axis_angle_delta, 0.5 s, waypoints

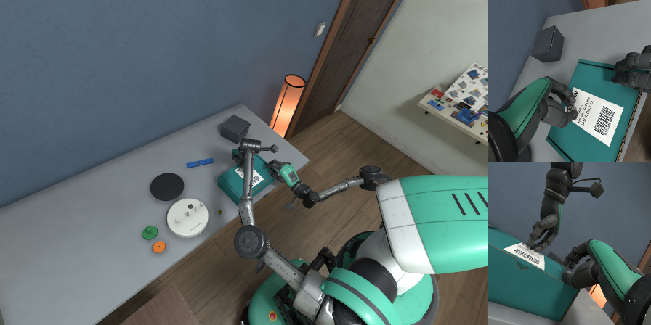R 547 -88 89, 82 -2 -57, 57 -4 82, 12, tips 16 34 124, 24 61 125, 6 61 125, -10 40 66, -22 39 59. L 626 5 88, -18 12 -98, -80 56 22, 14, tips 15 -33 124, 24 -61 125, 6 -61 125, -10 -41 66, -22 -39 60. Base. Camera 247 514 904, 38 -50 -78, -66 -73 15

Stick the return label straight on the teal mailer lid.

right position: 0.0 0.0 -0.4; rotation: -0.62 0.72 -0.32 0.1; gripper: 1.5; thumb: -0.1 -0.2 0.0; index: 0.0 0.0 0.0; middle: 0.0 0.0 0.0; ring: 0.0 0.0 -0.1; little: 0.1 0.0 -0.1
left position: -2.6 0.0 -0.2; rotation: -0.44 0.49 0.75 0.7; gripper: 1.6; thumb: 0.0 0.0 0.0; index: 0.1 -0.5 0.2; middle: 0.0 0.0 0.0; ring: 0.0 0.0 0.0; little: 0.0 0.0 0.0
base: 0.0 0.0 0.0
